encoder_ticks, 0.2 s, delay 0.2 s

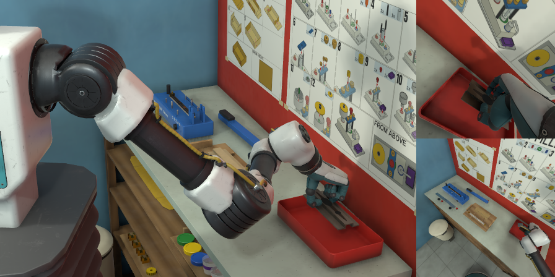R joints 2 45 82 10 -67 63, 402 -613 65, -2 -4 -100, 48 -88 3, 10, tips 18 29 106, 18 64 109, 6 45 63, -10 43 56, -22 42 52. Torso joints 431. Base. Camera -961 -463 859, 90 8 -42, 9 -100 0
2067,2557,2976,2156,1289,2770,10,18,29,106,18,64,109,6,45,63,-10,43,56,-22,42,52,431,0,0,2048

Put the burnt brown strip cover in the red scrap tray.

2102,2490,2864,2088,1370,2750,0,18,32,104,19,59,106,6,45,63,-10,43,56,-21,41,51,431,0,0,2048
